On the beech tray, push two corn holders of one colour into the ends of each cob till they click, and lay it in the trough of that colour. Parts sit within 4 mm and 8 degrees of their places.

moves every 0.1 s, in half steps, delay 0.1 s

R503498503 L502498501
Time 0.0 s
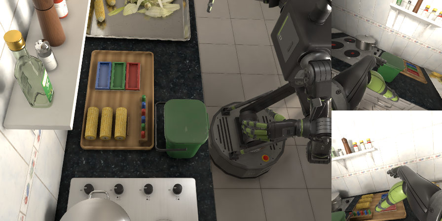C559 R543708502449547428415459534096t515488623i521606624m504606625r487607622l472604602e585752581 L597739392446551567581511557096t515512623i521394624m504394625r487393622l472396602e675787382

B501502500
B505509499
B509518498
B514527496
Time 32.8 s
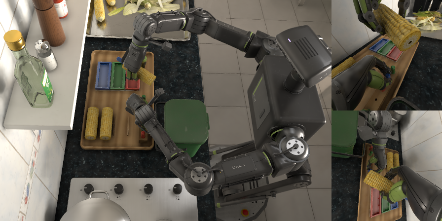C559 R490754448514594530447532421038t517526624i524579625m507579625r490543556l478542551e547730497 L494788430531586541580500440008t515465624i524444625m506441625r490460563l479460557e544744335

R498506492484532488500 L503460497502500499500l501499498
R498506492484532488500t502530489 L500444492509498496500t501483494r500500497l501499498
R498508492482532486500 L494440485516498492500i498509497r500500497l500500498
R496506493482532486500 L485440475524496490500
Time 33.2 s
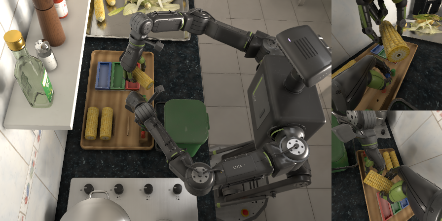C559 R489756447528595513433529432038t517526624i524579625m507579625r490543556l478542551e547732498 L494781430531584544580501440008t516465624i524444625m506441625r490460561l479459555e544741334

R496508493482530488500 L481444468528496489500r500499497l500500498
R498508492482530488500 L477448460530496488500t500482493l500499498
R498506494482532486500 L474450457531496486500t500483494
R498508494484532486500 L472452456533496485500r499499499l500499499
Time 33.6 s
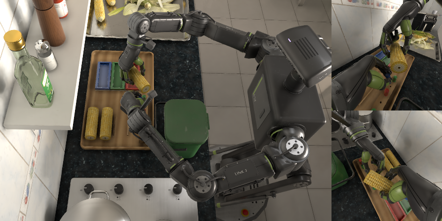C559 R488758444538592492421528445038t517526624i524579625m507579625r490543556l478542551e548735499 L490769424536572560582506443007t516465624i523444626m506441626r490459557l479459552e546745329

R498508494482532488500 L472456456532496488500
R500508494482532488500 L472458456531494486500t500482493i498509496r499498499
R500508494482532486500 L470458456531494486500t500483494
R500508494482530486500 L470458456531496486500e499512511
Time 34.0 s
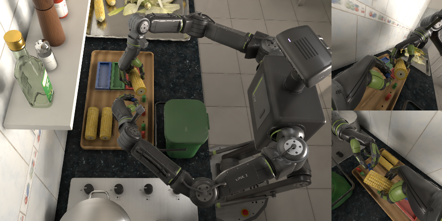C559 R488760442543585471413531462038t517526624i524579625m507579625r490543556l478542551e549740502 L483759415540551576585510448007t516465624i523444625m506441626r490458556l478458551e548751327

R500510494482530486500t503530489 L470460458532496488500i499508497e495508514
R500508494484532488500 L471462460532496488500
R501508496484532488500e513516517 L472468466531496486500
R500508494482532486500e510516514 L478476479528496487500
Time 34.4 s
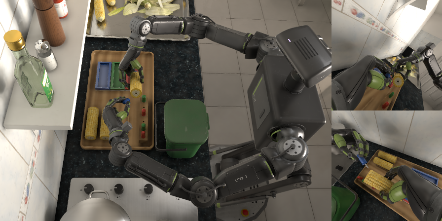C559 R487763440543576450410537479038t518526624i524579625m507579625r490543556l478542551e551745505 L476750406541528587588514454007t515465624i524444625m506441626r490457556l478458551e548753328

R500512494482532486500e512520515 L486486493522496490500e496522532
R502510493482530488500 L500500508515498494500e500526523
R503508495484528488500 L509510520
R503502495490518492500 L510508516
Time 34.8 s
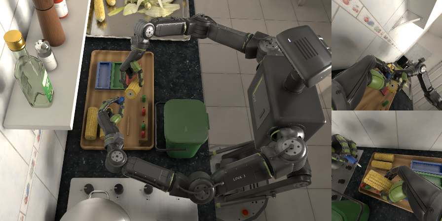C559 R487765438536564432410544495038t518526624i524579625m507579625r490543556l478542551e555749509 L473747404541510591590514458007t515465624i524444625m506441626r490457556l478458551e547758333

hold
hold
R502498499500500500500
hold
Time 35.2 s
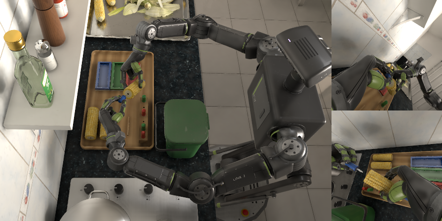C559 R487765438532560426412547500038t518526624i524579625m507579625r490543556l478542551e556750510 L474748406541510591590514458007t515465624i524444625m506441626r490457556l478458551e548759333

L507500504497498503500
L511502510495498503500
L511504512495500503500
L509504512495500503500
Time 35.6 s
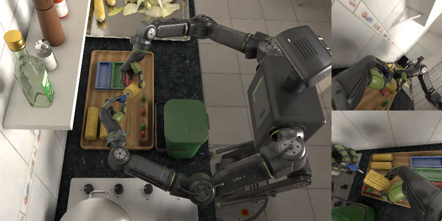C559 R486765438532560426412547500038t518526624i524579625m507579625r490543556l478542551e556750510 L474749408540512591590515459007t515465624i524444625m506441626r490457556l478458551e548759332

L509504510
L508504506
L508504506
L506502507
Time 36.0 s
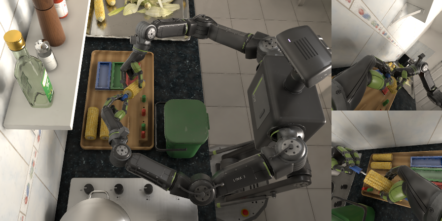C559 R486765438532560426412547500038t518526624i524579625m507579625r490543556l478542551e556750510 L475750410540515591590515458007t515465624i524444625m506441626r490457556l478458551e548760332

L506502509
L506502507
L507502504
hold
